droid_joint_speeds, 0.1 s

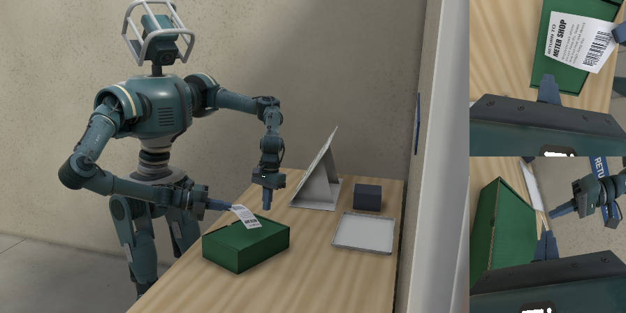R joints 52 58 -102 120 -61 -35 38, 430 -95 169, 74 64 -19, 25 0 97, 0. L joints 85 8 -100 66 93 -74 -40, 526 -8 165, -1 -9 -100, -99 14 -1, 0. Torso joints 487. Base. Camera 1322 -1225 768, -58 76 -28, 80 60 -1

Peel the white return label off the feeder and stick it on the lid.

[-0.16, -0.10, 0.02, -0.20, -0.27, -0.02, 0.19, 1.00, 0.00, 0.00, 0.00, 0.00, 0.00, 0.00, 0.00, 1.00, -0.001, 0.000, 0.000, 0.00]
